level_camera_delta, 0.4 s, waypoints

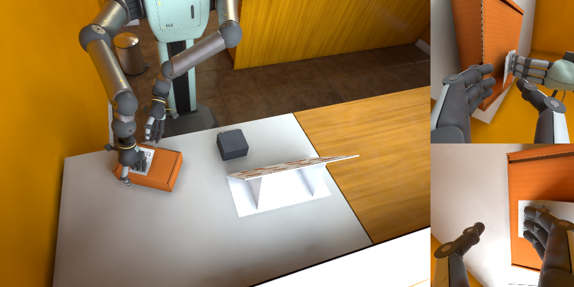R -290 826 411, -6 96 -28, 21 29 93, 65, tips 0 -39 144, 23 43 147, 0 44 147, -23 44 147. L -245 808 577, -18 53 -83, -11 -85 -52, 34, tips 0 33 145, 23 -23 147, 0 -19 145, -23 -23 147. Base. Camera 1713, 3 82 57, 100 -4 0

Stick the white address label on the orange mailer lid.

R505515520497500501498t500500500i500500501m500498500r500496500 L570480500514494504503t500500500i500500500m500497501r500500500 B500500500
